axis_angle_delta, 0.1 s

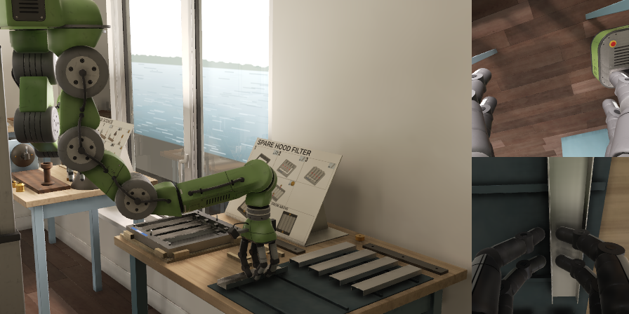R 480 -305 27, 0 0 -100, -9 100 0, 11, tips 18 -13 146, 18 14 146, -18 13 146, -18 -13 146. L 270 552 148, 0 0 -100, -23 -97 0, 126, tips 18 74 147, 18 -74 147, -18 -74 147, -18 74 147. Base. Camera -323 -1514 626, 51 84 -20, 85 -52 0

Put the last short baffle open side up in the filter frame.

right position: 0.0 0.0 -0.4; rotation: -0.02 -0.98 0.20 0.1; gripper: 0.4; thumb: 0.0 0.4 0.0; index: 0.0 -0.5 0.0; middle: 0.0 -0.4 0.0; ring: 0.0 0.4 0.0
left position: 0.0 0.0 0.0
base: 0.0 0.0 0.0
